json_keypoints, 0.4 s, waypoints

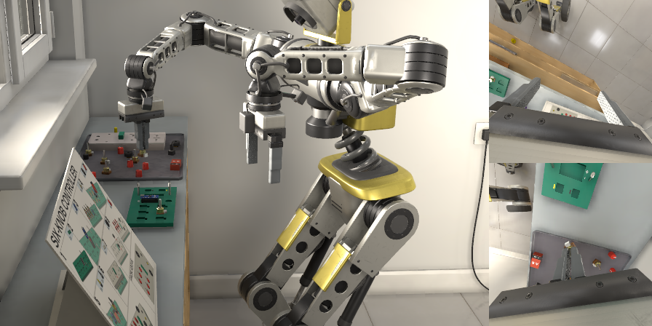R 440 -259 108, 0 -1 -100, 98 21 0, 5. L 321 312 223, 0 0 -100, 0 100 0, 110. Base. Camera 830 1588 710, -33 -89 -33, -94 34 1
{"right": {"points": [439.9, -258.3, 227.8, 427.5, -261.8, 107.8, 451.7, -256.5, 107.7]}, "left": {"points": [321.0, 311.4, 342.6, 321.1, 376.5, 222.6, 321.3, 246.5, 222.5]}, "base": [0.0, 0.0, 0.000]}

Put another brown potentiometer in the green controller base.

{"right": {"points": [473.7, -116.5, 229.8, 466.3, -123.0, 109.8, 481.5, -110.0, 109.8]}, "left": {"points": [321.1, 311.7, 342.5, 321.1, 376.6, 222.5, 321.3, 246.6, 222.6]}}
